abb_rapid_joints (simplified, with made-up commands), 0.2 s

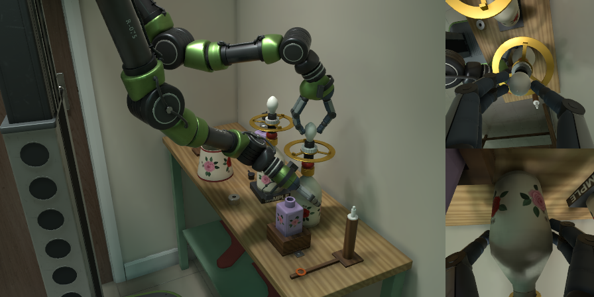R joints -24 9 51 -69 -50 -22, 588 -103 93, 66 17 -73, -25 97 0, 84, tips 0 -50 145, 12 51 146, -12 51 146. L joints -34 28 73 -14 -67 -156, 593 -102 309, -8 1 -100, 98 -21 -8, 33, tips 0 26 145, 12 -25 146, -12 -25 146. Torso joints 824. Base. Camera 100 -1099 792, 21 87 -44, 97 -25 -3
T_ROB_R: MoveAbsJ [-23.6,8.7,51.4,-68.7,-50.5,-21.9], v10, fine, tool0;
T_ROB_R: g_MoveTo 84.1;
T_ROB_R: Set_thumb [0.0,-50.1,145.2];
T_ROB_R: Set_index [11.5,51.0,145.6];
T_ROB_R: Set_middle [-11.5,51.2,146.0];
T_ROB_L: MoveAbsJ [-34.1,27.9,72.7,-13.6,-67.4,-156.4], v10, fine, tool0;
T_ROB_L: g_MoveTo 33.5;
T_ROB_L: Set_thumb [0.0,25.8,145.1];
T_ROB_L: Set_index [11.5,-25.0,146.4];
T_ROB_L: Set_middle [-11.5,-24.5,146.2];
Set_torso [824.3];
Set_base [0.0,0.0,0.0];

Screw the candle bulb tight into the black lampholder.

T_ROB_R: MoveAbsJ [-23.5,8.5,51.7,-68.5,-50.3,-22.1], v10, fine, tool0;
T_ROB_R: g_MoveTo 69.1;
T_ROB_R: Set_thumb [0.0,-21.3,142.3];
T_ROB_R: Set_index [11.5,27.2,144.3];
T_ROB_R: Set_middle [-11.5,28.1,144.9];
T_ROB_L: MoveAbsJ [-34.0,28.3,77.9,-13.6,-73.1,-156.9], v150, fine, tool0;
T_ROB_L: g_MoveTo 67.0;
T_ROB_L: Set_thumb [0.0,47.9,145.1];
T_ROB_L: Set_index [11.5,-44.2,146.4];
T_ROB_L: Set_middle [-11.5,-44.3,146.2];
Set_base [0.0,-0.2,0.0];
